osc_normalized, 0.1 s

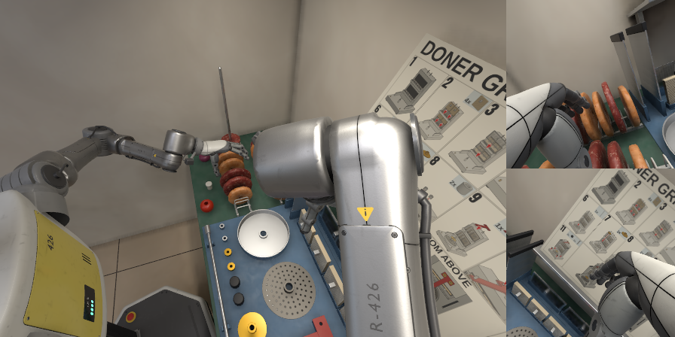R 620 -170 511, 0 0 -100, 100 0 0, 104, tips 9 -10 133, 25 112 135, 7 113 135, -11 113 131. L 594 290 195, 29 -24 -92, -95 1 -31, 104, tips 8 15 131, 25 -118 132, 7 -118 133, -12 -118 128. Base. Camera 400 -319 899, 28 60 -75, 88 -46 -4

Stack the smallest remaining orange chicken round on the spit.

[0.000, 0.000, 0.000, 0.000, 0.000, 0.000, -1.00, 0.000, 0.000, 0.000, 0.000, 0.000, 0.000, 0.000, 0.000, 0.000, 0.000, 0.000, 0.000, -0.031, -0.101, -0.028, 0.103, 0.001, -0.039, -1.00, 0.000, 0.000, 0.000, 0.000, 0.000, 0.000, 0.000, 0.000, 0.000, 0.000, 0.000, 0.000, 0.000, 0.000, 0.000]
